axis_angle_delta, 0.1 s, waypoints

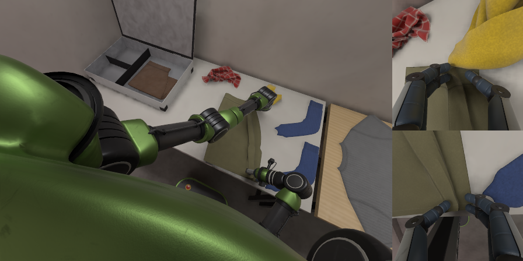R 318 -187 29, 13 8 -99, 0 -100 -8, 27, tips 0 -22 145, 12 22 147, -12 22 147. L 746 -48 31, 50 40 -77, 0 -89 -46, 26, tips 0 22 145, 12 -21 146, -12 -21 147. Base. Head 26 64. Camera 88 26 797, 39 19 -90, 44 -90 0

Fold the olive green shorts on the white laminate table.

right position: 0.1 -1.0 0.1; rotation: -0.91 0.42 0.01 2.7; gripper: 2.6; thumb: 0.0 0.0 0.0; index: 0.0 0.1 -0.1; middle: 0.0 0.0 0.0
left position: -0.1 -1.1 0.3; rotation: -1.00 -0.01 0.00 3.1; gripper: 2.7; thumb: 0.0 0.0 0.0; index: 0.0 0.0 0.0; middle: 0.0 -0.1 0.0
base: 0.0 0.1 0.0
